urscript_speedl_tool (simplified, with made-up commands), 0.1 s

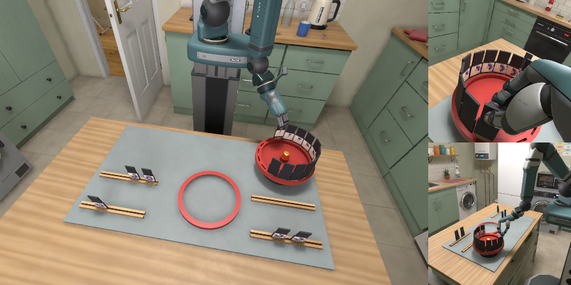R 282 508 600, 43 90 -1, 9 -5 -99, 0, tips 17 38 124, 22 52 125, 5 53 125. Base. Camera 1479, 3 72 69, 100 -5 0

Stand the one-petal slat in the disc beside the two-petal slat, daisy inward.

speedl(in_tool([-0.003, -0.001, 0.008, 0.00, 0.00, 0.00]), a=5)
rq_move(255)
set_thumb([0.000, 0.000, 0.000])
set_index([0.000, 0.000, 0.000])
set_middle([0.000, 0.000, 0.000])
set_base([0.000, 0.000, 0.00])
